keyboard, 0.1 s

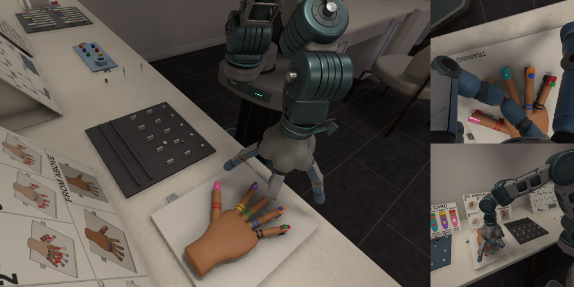R 165 431 323, 0 100 1, -36 1 -93, 2, tips 0 -11 128, 103 0 153, 0 11 128, -105 0 153. Base. Camera 510, 6 70 71, 100 -9 0

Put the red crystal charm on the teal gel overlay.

> d1 f8 s1 x2
